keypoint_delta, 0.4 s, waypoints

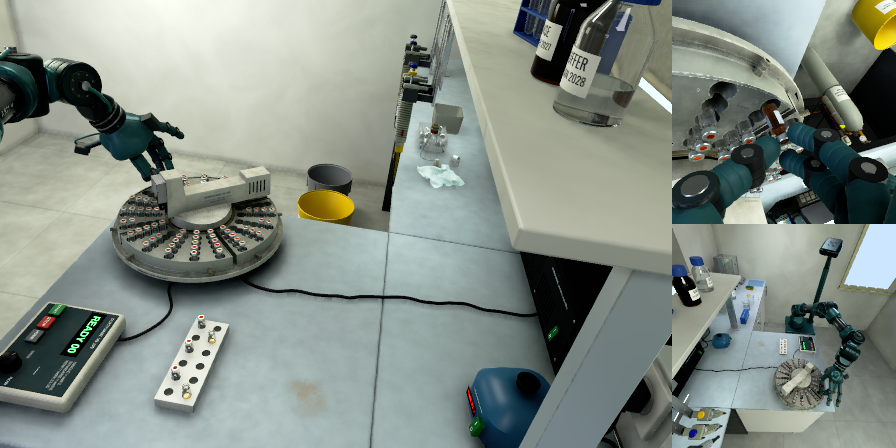R -301 518 927, 44 81 39, -17 -35 92, 1, tips 0 -12 144, 35 83 143, 12 10 146, -12 4 145, -35 83 143. Camera 1525, 6 55 83, 99 -11 0

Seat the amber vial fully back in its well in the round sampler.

R499502502501496507502499499t500503499i500501500m500495498r500501500l500501500
